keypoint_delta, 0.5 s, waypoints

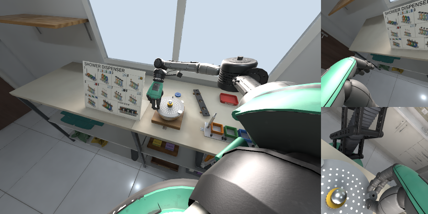R -9 444 433, 1 100 1, -32 1 -95, 14, tips 16 31 125, 25 58 125, 6 63 125, -10 43 55, -22 42 51. L -361 165 127, 0 100 0, 53 0 -85, 96, tips 15 12 123, 21 -106 124, 4 -106 125, -13 -107 122, -28 -104 102. Base. Head -32 45. Camera 556, 1 72 69, 100 -2 0

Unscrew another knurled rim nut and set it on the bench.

R500500500537500486460500513t500492500i499515499m500510500r500498504l500498504 L500500500
